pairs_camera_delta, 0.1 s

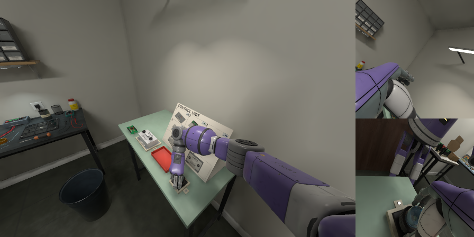R 8 295 582, -1 87 50, -19 49 -85, 61, tips 15 9 124, 23 85 126, 6 85 125, -10 40 66. L -437 53 262, 74 -22 63, 59 66 -46, 96, tips 15 12 123, 21 -106 124, 4 -106 125, -13 -107 122. Base. Head -20 30. Camera 585, 0 -87 -50

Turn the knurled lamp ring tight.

R: position x=+0 y=-2 z=+0 rotation rx=+0.1 ry=-19.5 rz=-12.2 grip=-1 thumb thumb_x=+0 thumb_y=+0 thumb_z=+0 index index_x=+0 index_y=+1 index_z=+0 middle middle_x=+0 middle_y=+0 middle_z=+0 ring ring_x=+0 ring_y=+0 ring_z=+0 | L: position x=+0 y=+0 z=-1 rotation rx=+0.1 ry=+0.0 rz=+0.0 | base forward=+0 left=+0 turn_left=+0.0
